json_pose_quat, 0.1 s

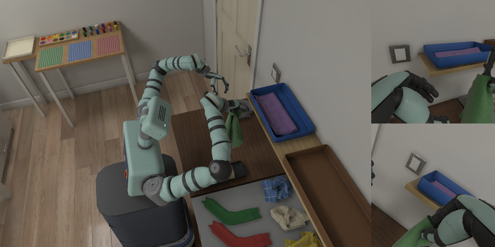R 529 38 1177, 17 25 -95, 98 0 18, 0, tips 14 31 105, 18 43 106, 4 39 106. L 508 175 1174, 1 -71 -70, -100 0 -1, 34, tips 12 -16 104, 18 -62 105, 4 -63 105. Base. Camera 181 -884 2262, 8 64 -76, 97 -22 -9
{"right": {"position": [0.529, 0.038, 1.177], "rotation": [0.028, -0.691, -0.706, -0.152], "gripper": 0.000, "thumb": [0.014, 0.031, 0.105], "index": [0.018, 0.043, 0.106], "middle": [0.004, 0.039, 0.106]}, "left": {"position": [0.508, 0.175, 1.174], "rotation": [0.269, 0.651, -0.654, 0.276], "gripper": 0.034, "thumb": [0.012, -0.016, 0.104], "index": [0.018, -0.062, 0.105], "middle": [0.004, -0.063, 0.105]}, "base": [0.000, 0.000, 0.000]}

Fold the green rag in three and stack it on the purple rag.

{"right": {"position": [0.530, 0.038, 1.194], "thumb": [0.015, 0.054, 0.095], "index": [0.016, 0.027, 0.098], "middle": [0.005, 0.031, 0.101]}, "left": {"position": [0.510, 0.175, 1.192], "rotation": [0.268, 0.652, -0.653, 0.275], "thumb": [0.012, -0.016, 0.105], "middle": [0.004, -0.062, 0.105]}}
